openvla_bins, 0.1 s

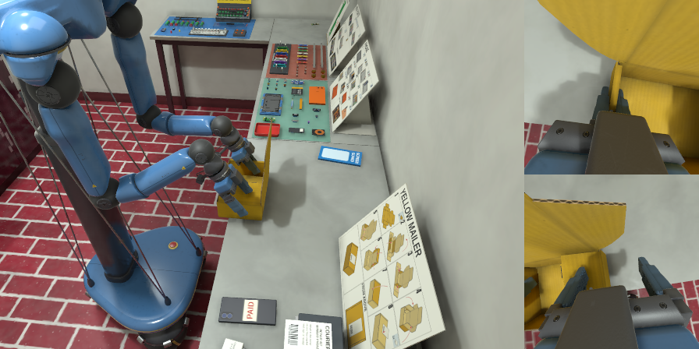R -55 85 1196, 54 67 51, -12 66 -75, 93. L -23 -21 1434, 54 67 51, -12 66 -74, 13. Base. Camera 1773, 0 -75 -66

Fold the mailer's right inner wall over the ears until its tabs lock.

129 131 136 128 128 128 255 128 128 128 128 128 128 0 128 128 128
